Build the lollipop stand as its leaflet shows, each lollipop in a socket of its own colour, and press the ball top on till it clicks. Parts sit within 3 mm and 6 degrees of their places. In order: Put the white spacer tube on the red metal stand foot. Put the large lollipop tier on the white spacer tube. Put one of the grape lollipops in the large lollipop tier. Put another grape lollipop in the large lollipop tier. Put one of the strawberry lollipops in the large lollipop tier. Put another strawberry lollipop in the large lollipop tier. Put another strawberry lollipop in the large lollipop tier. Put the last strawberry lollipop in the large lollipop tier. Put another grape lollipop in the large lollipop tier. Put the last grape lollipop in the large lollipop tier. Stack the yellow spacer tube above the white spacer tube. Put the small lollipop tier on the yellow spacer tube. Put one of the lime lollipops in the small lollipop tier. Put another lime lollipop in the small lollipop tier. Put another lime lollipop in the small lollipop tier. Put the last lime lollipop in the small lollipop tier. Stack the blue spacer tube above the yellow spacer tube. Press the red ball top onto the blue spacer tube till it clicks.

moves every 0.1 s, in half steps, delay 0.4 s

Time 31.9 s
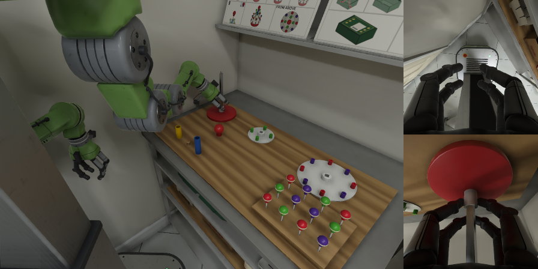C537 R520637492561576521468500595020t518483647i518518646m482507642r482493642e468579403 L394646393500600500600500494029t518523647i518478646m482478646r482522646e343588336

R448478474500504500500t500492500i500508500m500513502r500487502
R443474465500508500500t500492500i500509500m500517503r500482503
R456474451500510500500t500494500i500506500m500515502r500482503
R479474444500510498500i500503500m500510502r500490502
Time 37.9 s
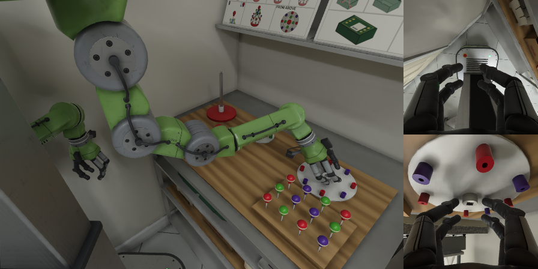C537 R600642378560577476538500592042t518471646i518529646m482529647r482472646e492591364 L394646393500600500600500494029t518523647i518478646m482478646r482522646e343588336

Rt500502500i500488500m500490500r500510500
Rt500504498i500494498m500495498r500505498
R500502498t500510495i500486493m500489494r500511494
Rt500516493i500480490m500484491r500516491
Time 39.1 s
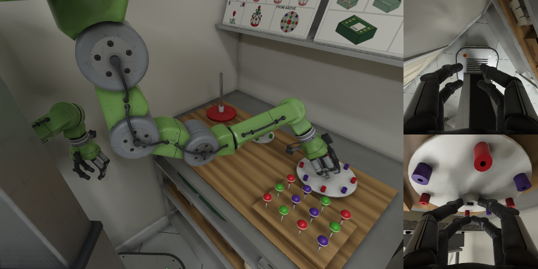C537 R599637380560577478535500594022t518481646i518519646m482505642r482493642e491591363 L394646393500600500600500494029t518523647i518478646m482478646r482522646e343588336

R445450577500476500500t500517493i500478491m500491495r500509495
R443452578500476500500t500516493
R443452578500476500500
R443454578500476500500
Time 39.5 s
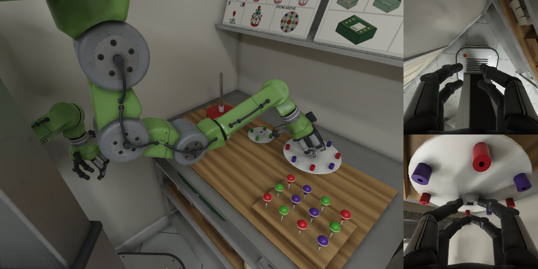C537 R587623396564576489517500598022t518481646i518519646m482506642r482494642e483590364 L394646393500600500600500494029t518523647i518478646m482478646r482522646e343588336

R443452578500476500500
R443452578500476500500e490478515 Le500502500
R441452578500476502500
R441454578500476502500
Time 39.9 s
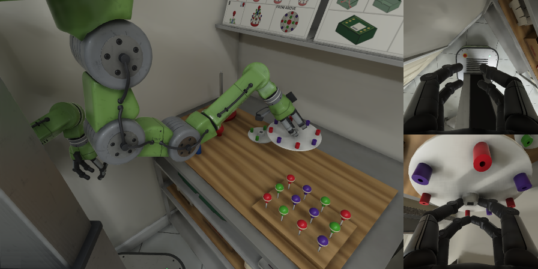C537 R577615411565576499502500600022t518482646i518519646m482505642r482494642e479589365 L394646393500600500600500494029t518523647i518478646m482478646r482522646e343588336

R443454578502476500500
R443452578502476500500
R443452578500476500500
R443452576500476500500
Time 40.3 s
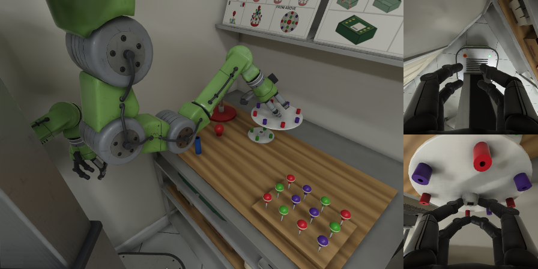C537 R565605429564577510484500599022t518482646i518519646m482505642r482494642e476585369 L394646393500600500600500494029t518523647i518478646m482478646r482522646e343588336

R441454576500476502500
R441452576500476502500
R443452576502476500500
R443454576502476500500
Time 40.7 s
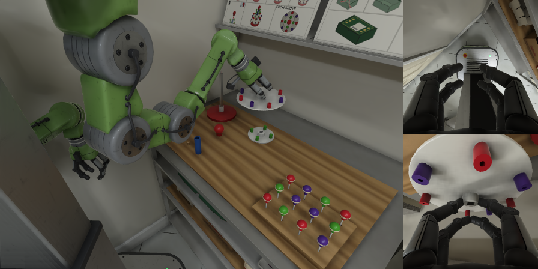C537 R553596446561576521467501595022t518482646i518519646m482505642r482494642e476581374 L394646393500600500600500494029t518523647i518478646m482478646r482523646e343588336

R443454576500476500500
R443456576500476500500
R441460578502476502500
R441470576502476502500
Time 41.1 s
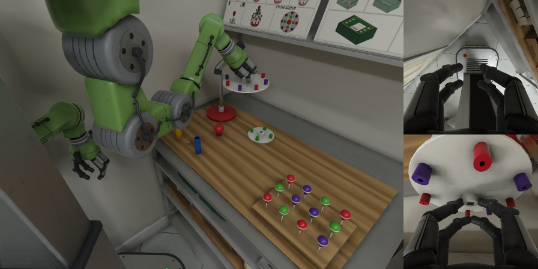C537 R540586463557576531451500587022t518482646i518519646m482505642r482494642e475576382 L394646393500600500600500494029t518523647i518478646m482478646r482522646e343588336

R444480571502478500500
R453502560502480500500
R465520543502484500500
R481532523502488500500
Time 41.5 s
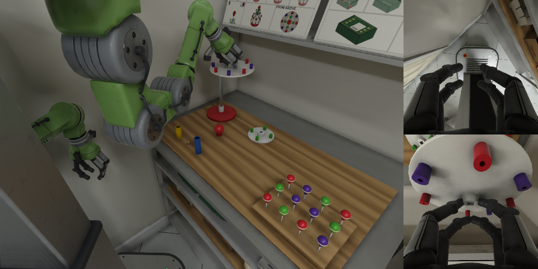C537 R528577481550577540437500578022t518482646i518519646m482505642r482494642e474570392 L394646393500600500600500494029t518523647i518478646m482478646r482522646e343588336

R495534505
R500522498
R500506496500498500500
hold
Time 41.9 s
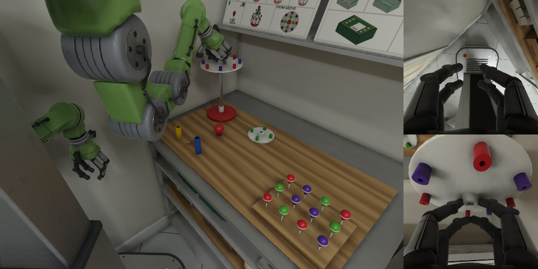C537 R519579493545577546427500569022t518482646i518519646m482505642r482494642e472568399 L394646393500600500600500494029t518523647i518478646m482478646r482522646e343588336

hold
hold
hold
hold
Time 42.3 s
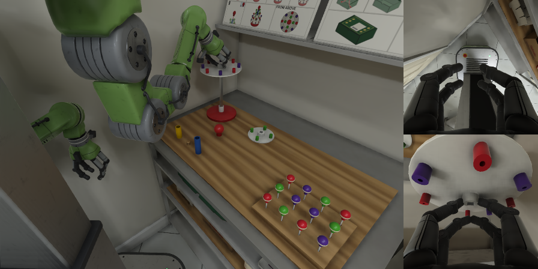C537 R518583494543576548426500567022t518482646i518519646m482505642r482494642e472570398 L394646393500600500600500494029t518523647i518478646m482478646r482522646e343588336

R500496496
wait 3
R500498496500502500500
R501500496500508500500
R501504496500508500500
R500506498
R500508498
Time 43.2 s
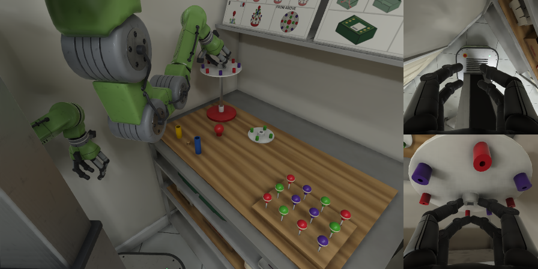C537 R518583493544576547426500567022t518482646i518519646m482505642r482494642e472570397 L394646393500600500600500494029t518523647i518478646m482478646r482523646e343588336

R500508496
R500510496
R498508498
R498508498
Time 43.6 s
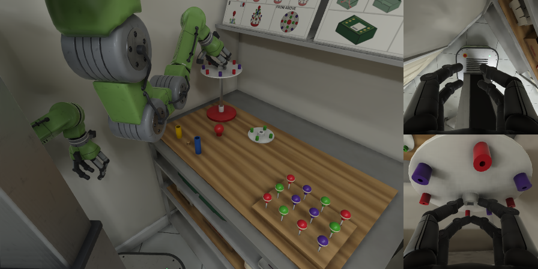C537 R519585493545577546429501570022t518482646i518519646m482505642r482494642e472571398 L394646393500600500600500494029t518523647i518478646m482478646r482523646e343588336

R498510498
R500510496
R500510496
R498508498
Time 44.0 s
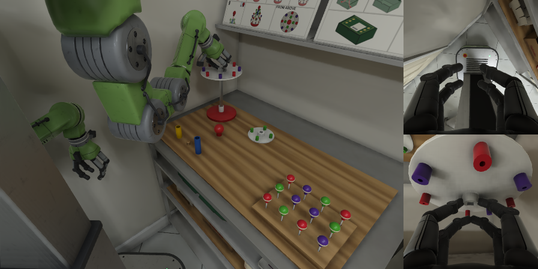C537 R519587493545576546429500570022t518482646i518519646m482505642r482494642e472572397 L394646393500600500600500494029t518523647i518478646m482478646r482522646e343588336

R498506498
R500502498
Re497492494
hold
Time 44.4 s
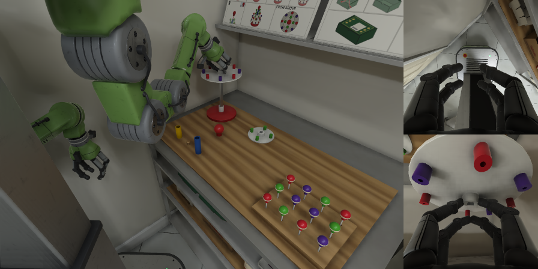C537 R519590493545577546429500570022t518482646i518519646m482505642r482494642e472573396 L394646393500600500600500494029t518523647i518478646m482478646r482522646e343588336

hold
hold
R500524498
R500552498
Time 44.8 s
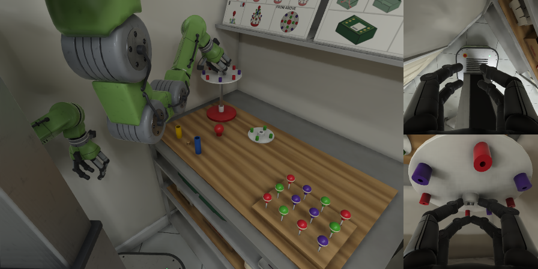C537 R519591493545577546429500570022t518482646i518519646m482505642r482494642e471573396 L394646393500600500600500494029t518523647i518478646m482478646r482522646e343588336

R500568496
R498570496
R500572498
R500572498
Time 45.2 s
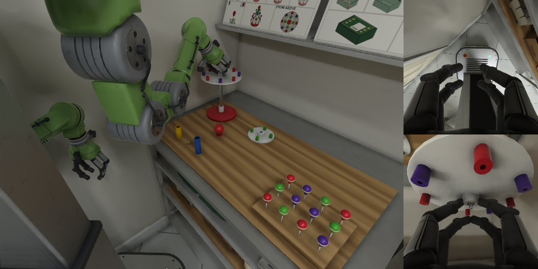C537 R519595493545577546429501570022t518482646i518519646m482505642r482494642e471574396 L394646393500600500600500494029t518523647i518478646m482478646r482522646e343588336

R500570496
R498570496
R500566498
R500558498
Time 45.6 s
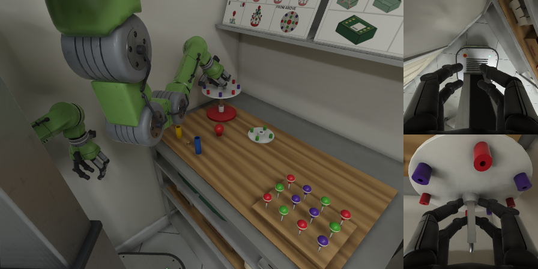C537 R519612493545577545429501570022t518482646i518519646m482505642r482494642e470582392 L394646393500600500600500494029t518523647i518478646m482478646r482522646e343588336

R500540496
R500526496502502500500
R500512498502516500500
R500502498500528500500
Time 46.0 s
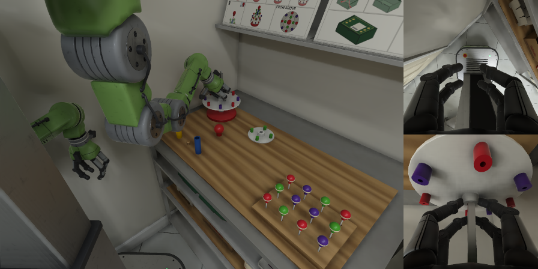C537 R519625493545577545429501570022t518482646i518519646m482505642r482494642e470585391 L394646393500600500600500494029t518523647i518478646m482478646r482522646e343588336

R500498498500522500500
R500498498
hold
hold
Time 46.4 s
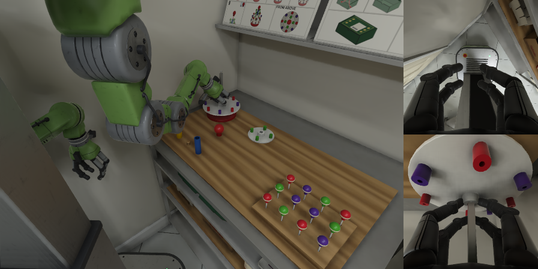C537 R519630493549576543434500575022t518482646i518519646m482505642r482494642e469587391 L394646393500600500600500494029t518523647i518478646m482478646r482522646e343588336

hold
R500498498500486500500
R500498498500472500500
R500496498500478500500i500479492r500508496
hold
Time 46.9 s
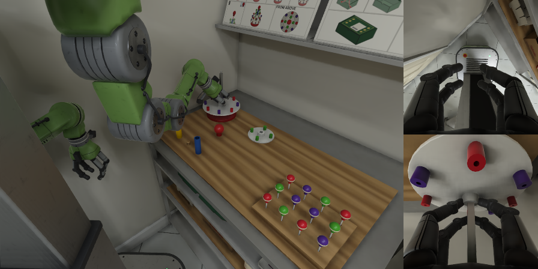C537 R519630493551576539439500579021t518482646i518519646m482505642r482494642e469586393 L394646393500600500600500494029t518523647i518478646m482478646r482523646e343588336

hold
hold
hold
R500498498t500508497i500489496m500496498r500504498
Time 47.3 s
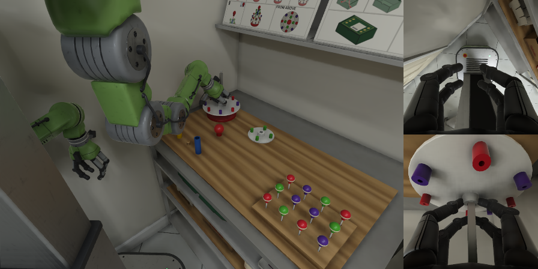C537 R519630493545576546429500570022t518482646i518519646m482505642r482494642e470588390 L394646393500600500600500494029t518523647i518478646m482478646r482523646e343588336

Rt500501500i500499500m500499500r500501500
Rt500499500i500501500m500501500r500499500
R498498496t500498500i500501500m500502500r500498500
R484492484t500498500i500501500m500502500r500498500
R470486469t500497500i500502500m500503500r500497500
R464480452498504502500i500503500m500503500r500497500
R463476442497508504500t500499500i500502500m500504500r500495501
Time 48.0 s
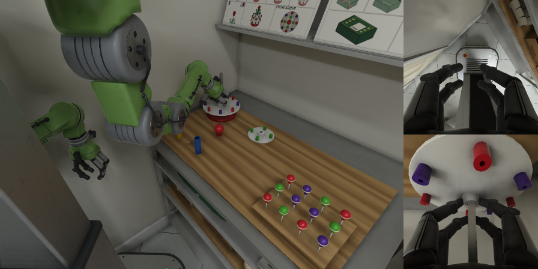C537 R519630493546576546429500571025t518480646i518521646m482507642r482492642e470588390 L394646393500600500600500494029t518523647i518478646m482478646r482522646e343588336

R473474431497508504500i500500499m500500499r500496501
R489476425499510504500i500499500m500504501r500494502
R508480420497510504500t500499500m500507502r500493502
R526482420497510506500m500507502r500493502
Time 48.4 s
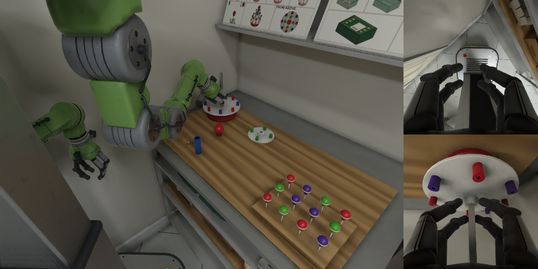C537 R514628488545577545430500571030t518477646i518523646m482515644r482488643e467589385 L394646394500600500600500494029t518523647i518478646m482478646r482523646e343588336

R546486418497512506500m500506502r500494502
R560488416495514507500i500501500
R571490419495512507500r500497501
R577492424497512504500
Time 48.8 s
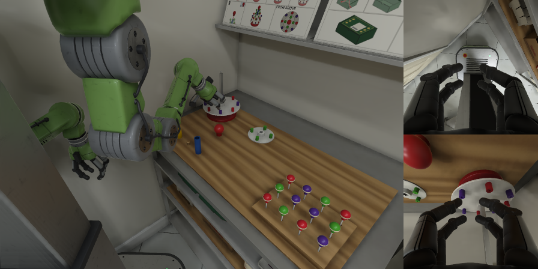C537 R511623472546579541434499575030t518477646i518523646m482517644r482483644e464591374 L394646393500600500600500494029t518523647i518478646m482478646r482523646e343588336

R579494426497514504500m500501500
R578496428495514507500
R577496424495512507500
R573494420495512505500
